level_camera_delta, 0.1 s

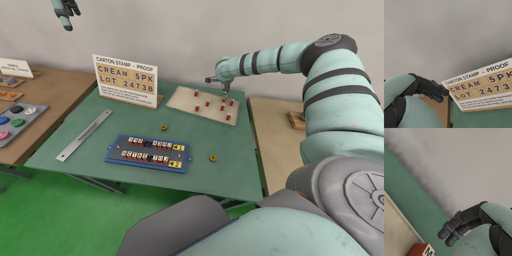R 209 441 569, 22 97 -9, 36 0 93, 26, tips 12 20 104, 20 58 105, 6 59 105. L -245 89 338, 0 100 0, 39 0 -92, 81, tips 13 10 103, 20 -89 104, 5 -89 105. Base. Head -23 47. Camera 504, 4 81 59, 100 -5 0

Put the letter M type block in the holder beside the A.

R500519500500500500499t500499500i500499500m500500500 L500500500t500500500i500500500m500500500 B500500500
